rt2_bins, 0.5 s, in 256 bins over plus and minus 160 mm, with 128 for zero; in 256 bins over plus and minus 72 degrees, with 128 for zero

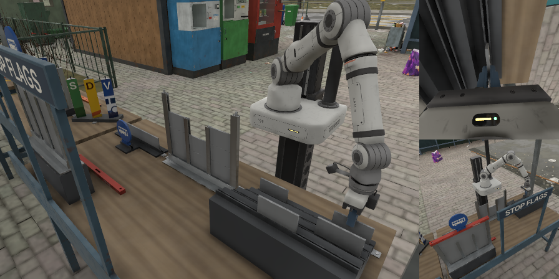R 412 432 817, 1 1 -100, -100 2 -1, 5. Base. Camera 1111 521 1415, -64 -60 -48, -67 74 -3

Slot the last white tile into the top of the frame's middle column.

0 130 124 204 134 123 128 255 128 128 128
